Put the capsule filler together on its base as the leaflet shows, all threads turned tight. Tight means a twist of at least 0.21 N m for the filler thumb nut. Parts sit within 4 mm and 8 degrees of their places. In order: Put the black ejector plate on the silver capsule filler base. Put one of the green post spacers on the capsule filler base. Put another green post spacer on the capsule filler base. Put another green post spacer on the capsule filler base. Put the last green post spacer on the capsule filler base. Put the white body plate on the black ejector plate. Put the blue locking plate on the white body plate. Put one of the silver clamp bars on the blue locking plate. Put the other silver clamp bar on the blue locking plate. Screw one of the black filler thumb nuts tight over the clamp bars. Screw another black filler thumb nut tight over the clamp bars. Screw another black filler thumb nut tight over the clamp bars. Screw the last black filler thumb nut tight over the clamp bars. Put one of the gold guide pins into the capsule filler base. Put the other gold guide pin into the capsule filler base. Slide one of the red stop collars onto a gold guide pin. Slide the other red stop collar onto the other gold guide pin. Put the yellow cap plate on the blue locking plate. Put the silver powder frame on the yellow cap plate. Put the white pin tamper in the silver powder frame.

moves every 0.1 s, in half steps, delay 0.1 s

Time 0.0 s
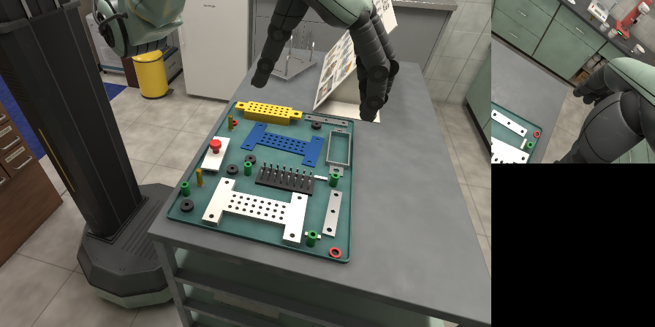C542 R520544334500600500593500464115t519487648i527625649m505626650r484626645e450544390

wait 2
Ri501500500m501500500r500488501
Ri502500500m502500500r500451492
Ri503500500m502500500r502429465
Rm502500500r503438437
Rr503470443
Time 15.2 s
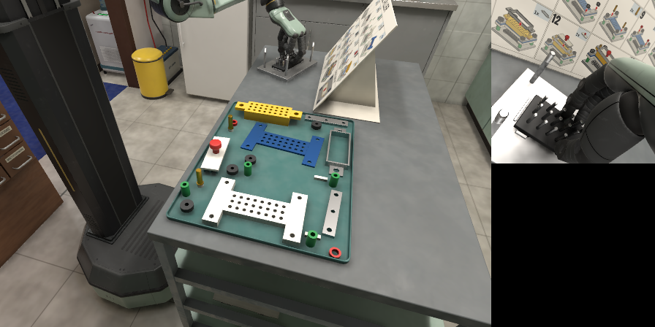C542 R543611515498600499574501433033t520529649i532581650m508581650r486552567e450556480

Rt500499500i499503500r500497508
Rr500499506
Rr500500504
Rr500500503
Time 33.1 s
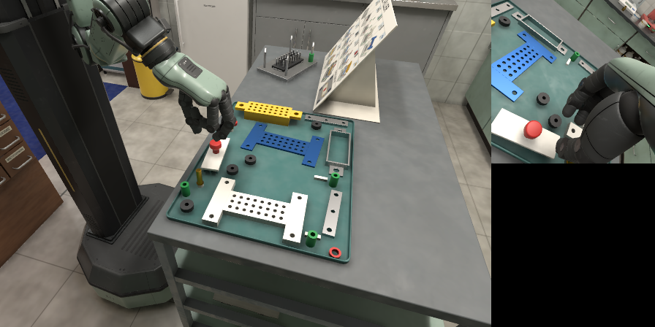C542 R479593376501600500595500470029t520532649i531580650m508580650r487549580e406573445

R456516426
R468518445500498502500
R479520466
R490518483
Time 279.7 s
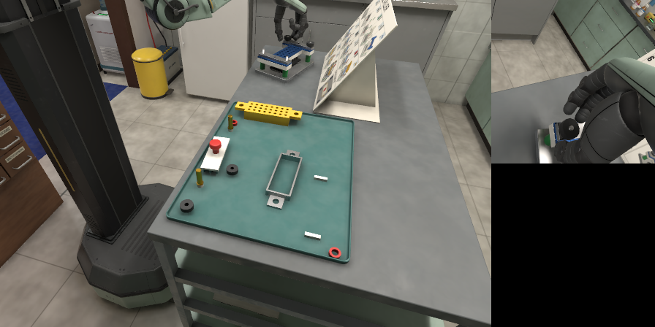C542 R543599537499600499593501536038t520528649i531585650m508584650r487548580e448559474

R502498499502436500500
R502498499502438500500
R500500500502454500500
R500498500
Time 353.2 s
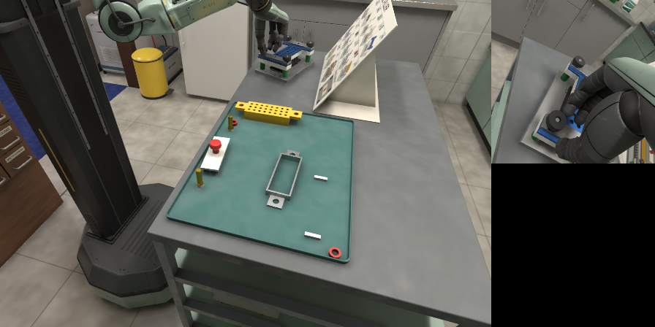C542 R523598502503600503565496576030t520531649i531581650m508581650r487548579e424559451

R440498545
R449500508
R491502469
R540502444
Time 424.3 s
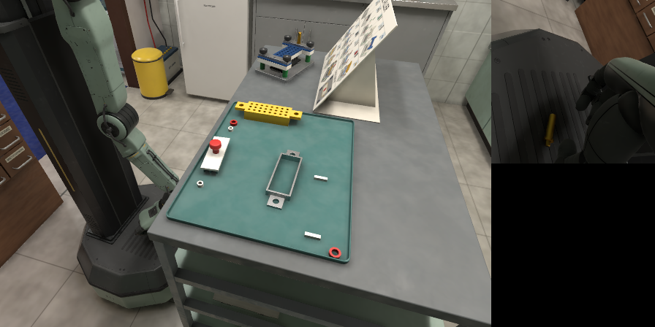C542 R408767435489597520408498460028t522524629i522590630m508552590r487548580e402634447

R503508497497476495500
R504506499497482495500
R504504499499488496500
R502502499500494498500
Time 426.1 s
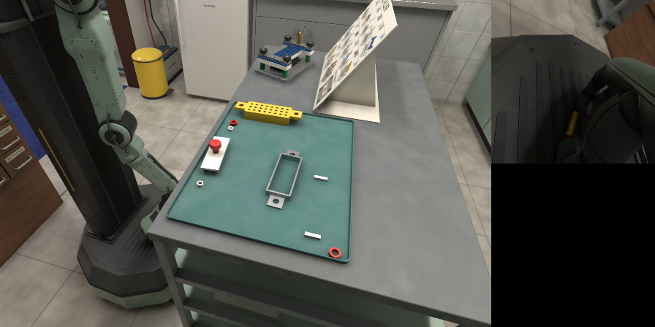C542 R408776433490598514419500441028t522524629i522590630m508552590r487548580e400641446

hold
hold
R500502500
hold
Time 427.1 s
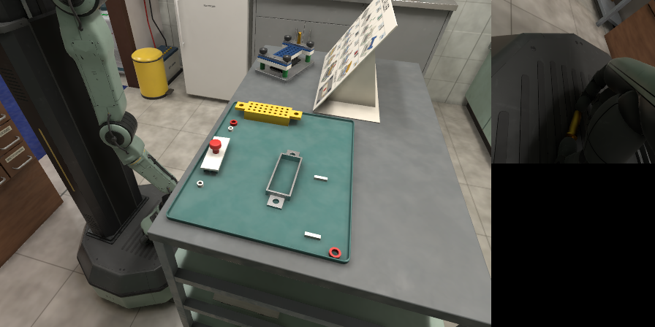C542 R408777433490598514419500441025t522526629i522587631m508552590r487548580e401642446

Rt500504498i501495498m500500497r500500498
Rt500507498i501492497m500499496r500500496
Rt500508498
Rt501509498i501491498m500500496r500500496
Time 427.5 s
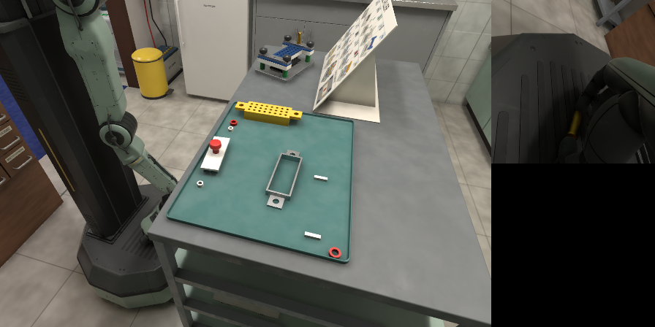C542 R408777433490598514419500441024t522526629i522586630m508552587r487549577e401642446

Rm500500496r500500497
Rm500500496r500500497
Rm500500496r500501497
R500496500
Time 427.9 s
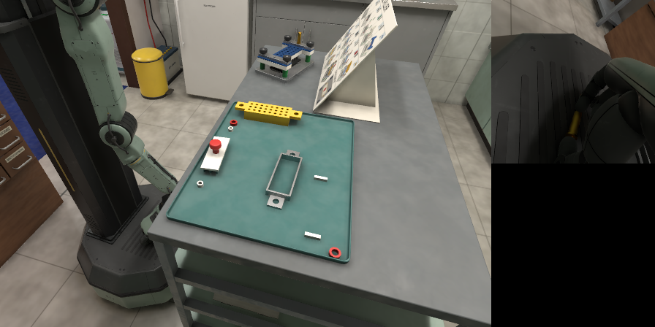C542 R408777433490598514419500441023t522526629i522586630m508552582r487549573e401642446

R500486500m500500496r500501497e500486500
R500476502e506472499
R500474500m500501497r500501497e506472499
R500484500e502484500
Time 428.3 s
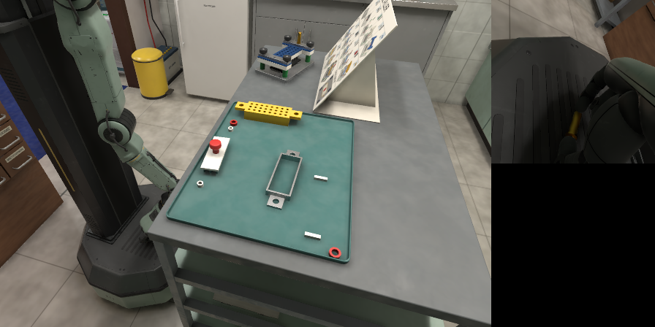C542 R408773433490598514419500441023t523526629i522586631m508552578r487550570e400639446

R500496500e500496500
Rm500502499r500501499
hold
hold
R500498500
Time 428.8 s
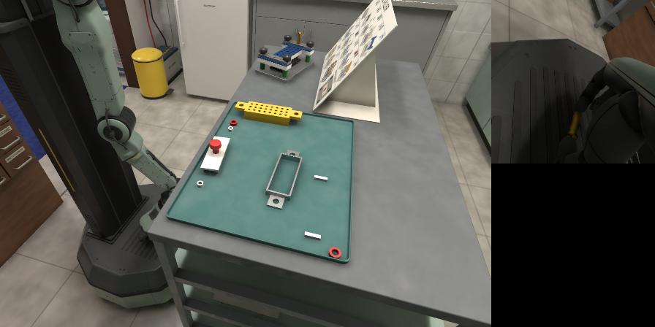C542 R408772433490598514419500441025t523526629i522586631m508554576r487551568e401637446

R500494500e500494500
R500486500e502486500
R500478500e502476500
R500470500e502470500
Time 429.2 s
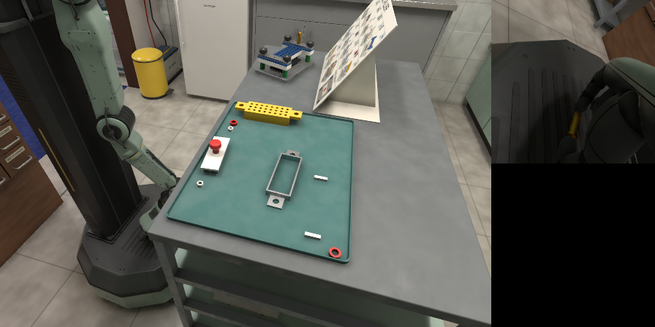C542 R408770433490598514419500441025t523526629i522586631m508554576r487551568e400635446

R500462500e500462500
R500456500e496458499
R500450500e486458499
R500450500e484458498
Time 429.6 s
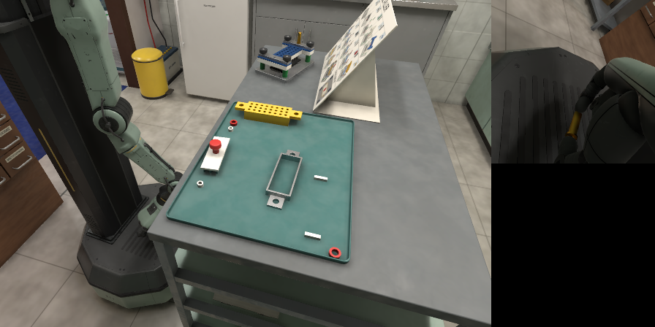C542 R408762433490598514419500441025t523526629i522586631m508554576r487551568e400627446

R500452500e490458500
R500458500e498458500
R500460500e502460500
R500460500e500460500
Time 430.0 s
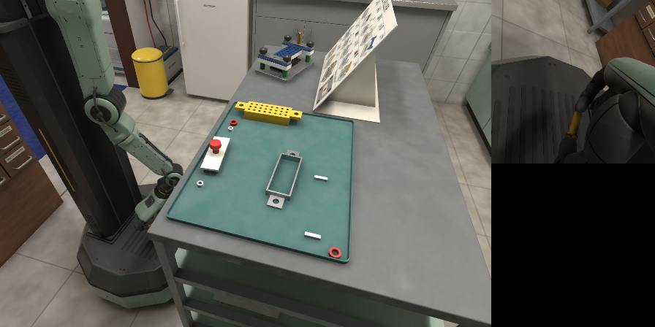C542 R408751433490598514419500441025t523526629i522586631m508554576r487551568e397618446

R500460500e502460500
R500460500e502458500
R502460500e504460499
R500458500e500460500
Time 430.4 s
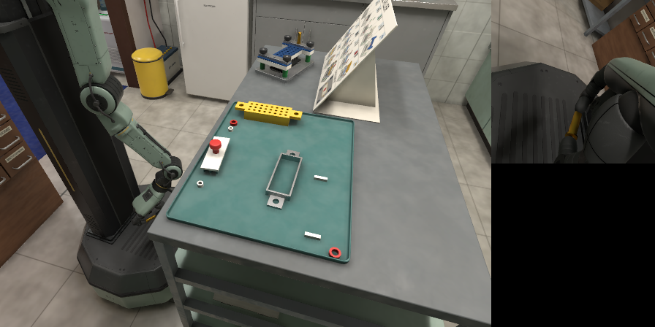C542 R408743433490598514419500441025t523526629i522586631m508554576r487551568e397609446

R500458500e502458500
R500458500e502458500
R500456500e498458500
R500458500e500458500
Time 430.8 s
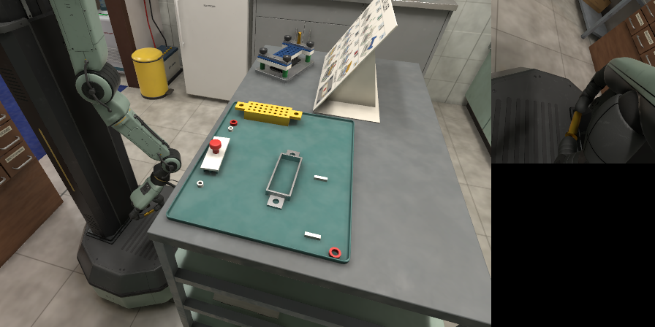C542 R408733433490598514419500441025t523526629i522586631m508554576r487551568e398600446

R500458500e500458500
R500460500e504458499
R500460500e502458500
R500458500e498460500
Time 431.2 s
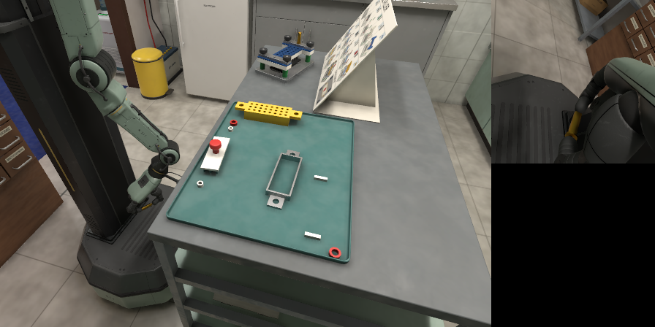C542 R408724433490598514419500441025t523526629i522586631m508554576r487551568e398590446

R500456500e496460499
R500458500e500458500
R500462500e504458499
R500460500e502460500
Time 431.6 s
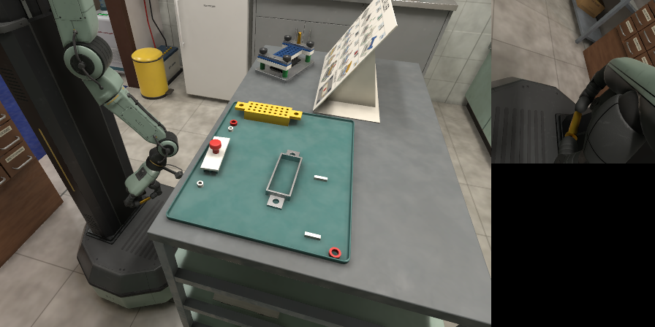C542 R408715433490598514419500441025t523526629i522586631m508554576r487551568e397581446

R500458500e500460500
R500458500e500458500
R500460500e502458500
R500458500e502460500
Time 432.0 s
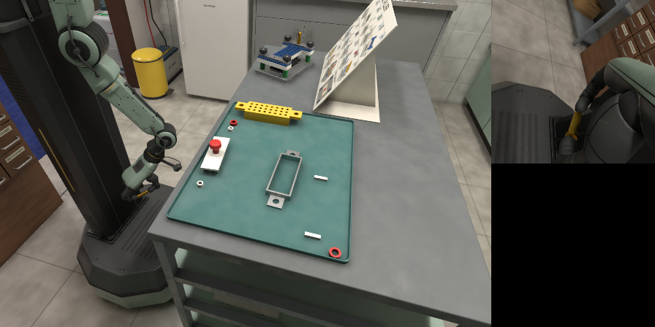C542 R408706433490598514419500441025t523526629i522586631m508554576r487551568e397572446

R500460500e506458499
R500468500e520458501
R500476500e520468501
R500484500e508480500
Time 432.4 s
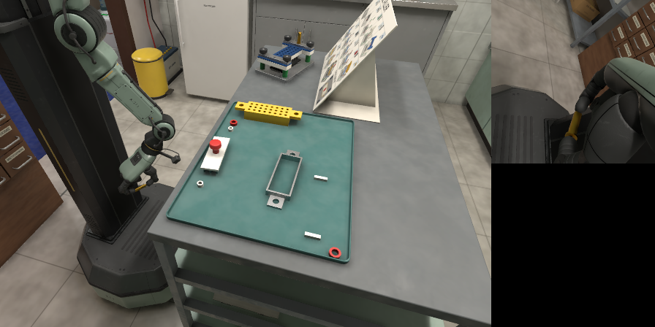C542 R408698433490598514419500441025t523526629i522586631m508554576r487551568e400563446

R500492500e500494500
R500496500
hold
hold
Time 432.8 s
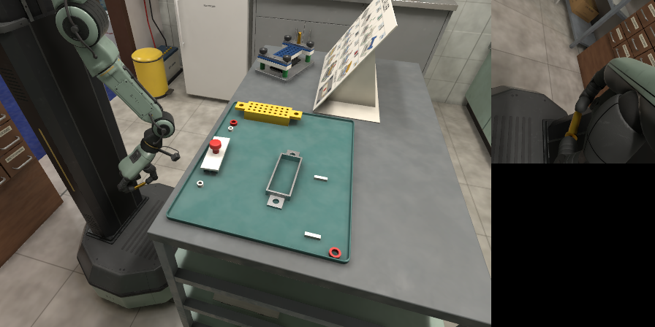C542 R408696433490598514419500441025t523526629i522586631m508554576r487551568e401560446

hold
R500498500500506500500
R498498500502512500500
R498498501506516501500
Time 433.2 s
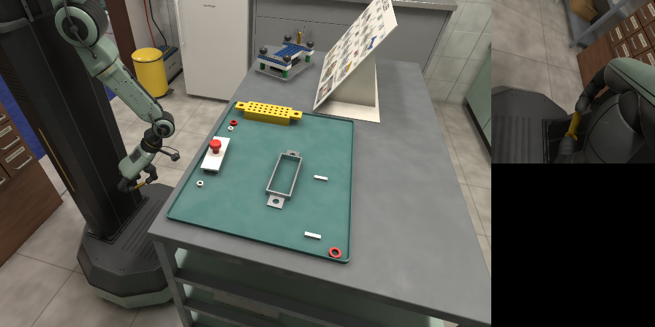C542 R408695433490598515418500443025t523526629i522586631m508554576r487551568e401560446

R500498502508520500500
R504496499509526498500
R507494498509528498500
R510492494509526498500
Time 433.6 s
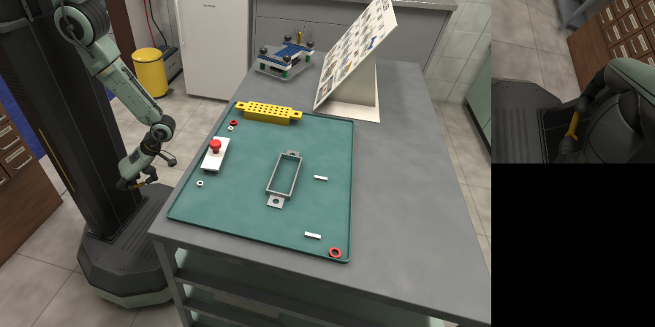C542 R408695434493597522410503456025t523526629i522586631m508554576r487551568e401560447

R515490489507526496500
R516490483508526494500
R520488478508524492500
R521486472506524491500
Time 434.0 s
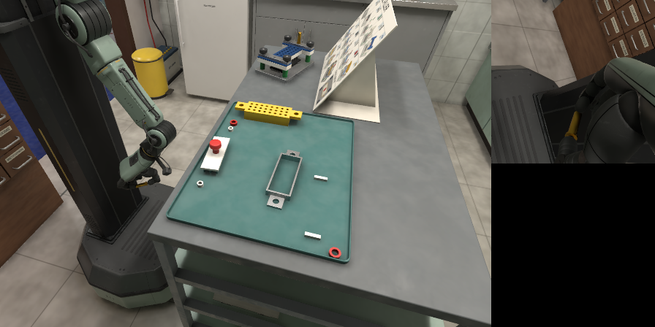C542 R412693432502596529403509476025t523526629i522586631m508554576r487551568e401560448

R519482463505522489500
R520478453505520489500
R519474447503520488500
R517470438501518486500
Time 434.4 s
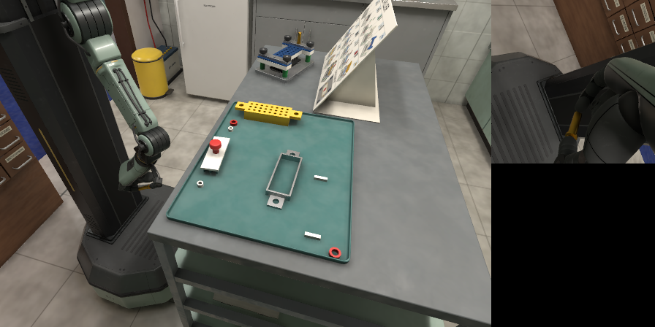C542 R417689424515593533402518494025t523527629i522586631m508554576r487551568e402560450

R511464431500514484500t500509498i502491496
R507458421498512483500
R502452416496510485500
R496448413494506484500
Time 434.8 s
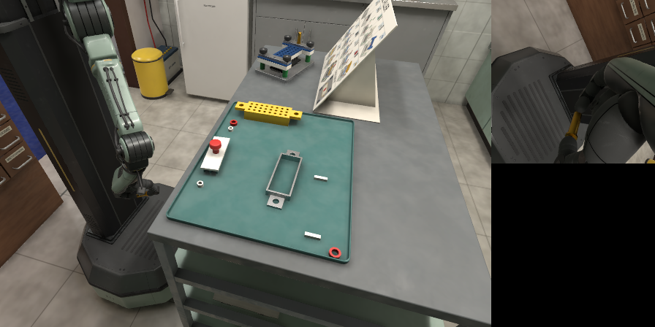C542 R420681409531590531405531506025t523527629i523586630m508554576r487551568e403560450

R492446416493502486500
R489442417491498486500
R486438421491496487500
R485434424489492487500
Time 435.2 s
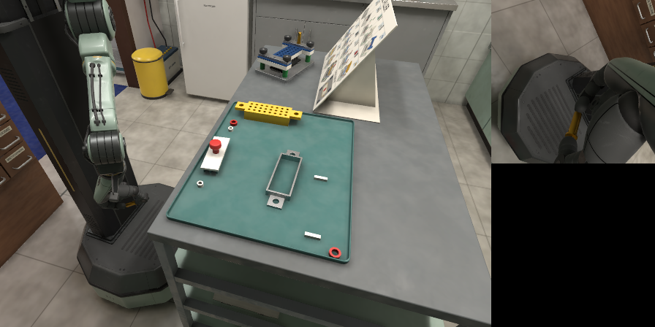C542 R419668389543587525410543506025t523526629i523586630m508554576r487551568e405560449

R485428424486488488500
R486426429488484489500
R488426431488482491500
R493422435486478490500
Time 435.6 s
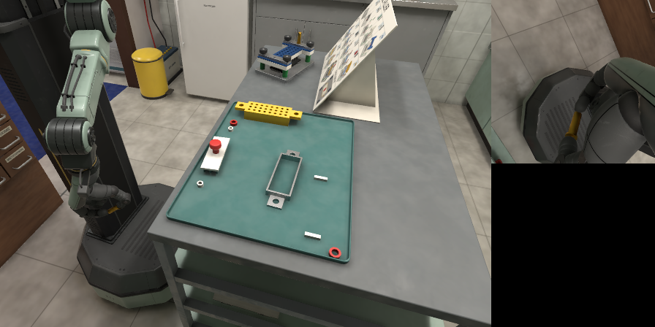C542 R416653373549584522414551495025t522526629i523586630m508554576r487551568e405560447

R497418437484474490500
R503418443485470492500
R508422450485468494500
R515426456485468494500
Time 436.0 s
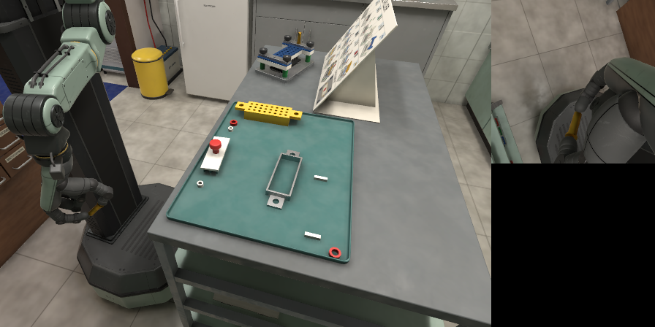C542 R415635359550584522421555472025t522526629i523586630m508554576r487551568e406560444

R519432463487468495500
R524438469489466495500
R529440472488466497500
R532444477488466497500
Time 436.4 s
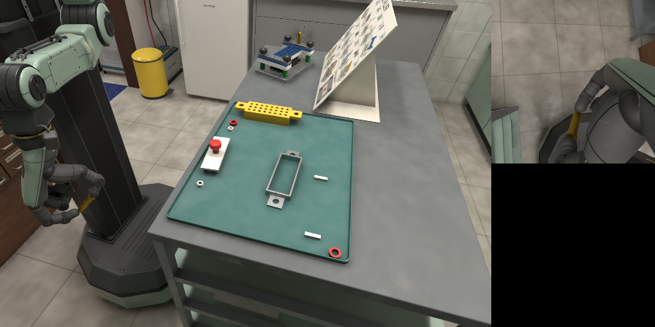C542 R419620351547584526433553448025t522526629i523586630m508554576r487551568e406560441

R533448481488466497500
R537452484488466497500
R538454487490466498500
R542456489490464498500
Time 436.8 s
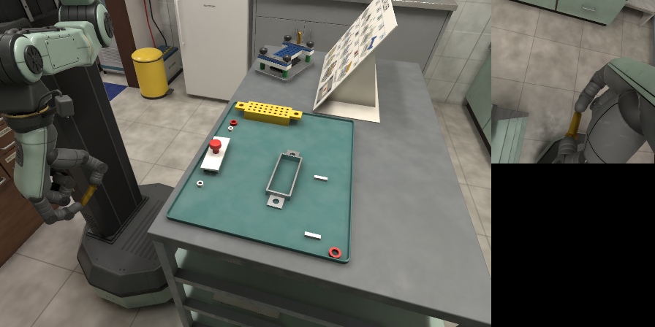C542 R426608346540587529450548428025t522526629i523586630m508554576r487551568e406560438

R545460492490464500500
R546464497490466500500
R546466499490466498500
R547466501490466498500
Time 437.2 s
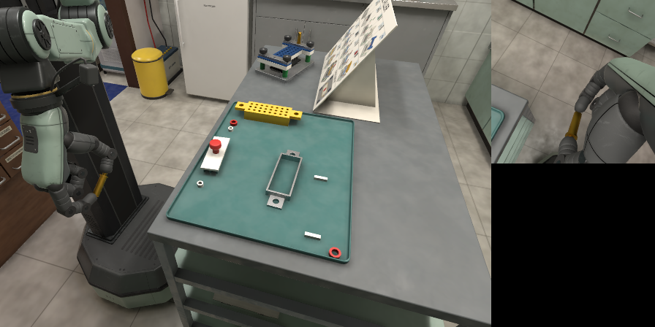C542 R435599345532589533472542414025t522526629i523586630m508554576r487551568e407560436

R549470504490466500500
R550472504492466500500
R552474506492464498500
R551476508490464498500
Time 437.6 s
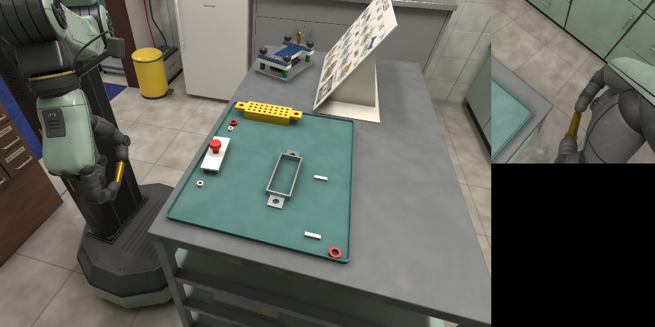C542 R446592345523592533496535406025t522526629i523586630m508554576r487551568e409560433

R551478510490466500500
R552480515492466500500
R555482518492466498500
R555486518492466498500
